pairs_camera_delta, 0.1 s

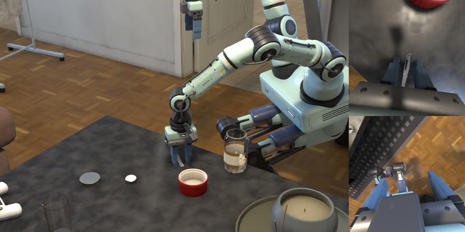R 71 -325 1906, 2 88 47, -26 -45 85, 94. L 23 145 1661, 2 88 47, -96 15 -23, 34. Camera 931, -2 -88 -47

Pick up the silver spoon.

L: position x=+0 y=+7 z=+4 rotation rx=+0.0 ry=+0.0 rz=+0.0
